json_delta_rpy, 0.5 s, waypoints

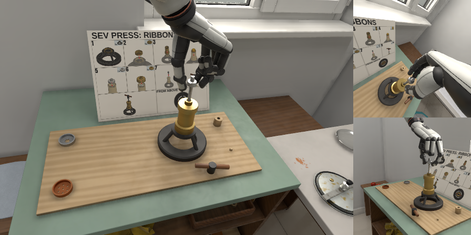R 763 -133 246, -2 0 -100, 15 -99 0, 35, tips 21 38 177, 34 95 178, 9 95 178, -14 58 91, -31 56 82. Camera 343 163 559, 64 -40 -65, -46 -88 10

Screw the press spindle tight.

{"arm": {"position": {"x": -0.1, "y": -0.3, "z": 0.7}, "rotation": {"roll": 0.3, "pitch": -0.5, "yaw": 45.0}, "thumb": {"thumb_x": -0.3, "thumb_y": -0.5, "thumb_z": -0.3}, "index": {"index_x": 0.1, "index_y": 0.3, "index_z": 0.2}, "middle": {"middle_x": 0.0, "middle_y": 0.3, "middle_z": 0.4}, "ring": {"ring_x": 0.0, "ring_y": -1.1, "ring_z": 2.4}, "little": {"little_x": 0.3, "little_y": -1.0, "little_z": 3.5}}}
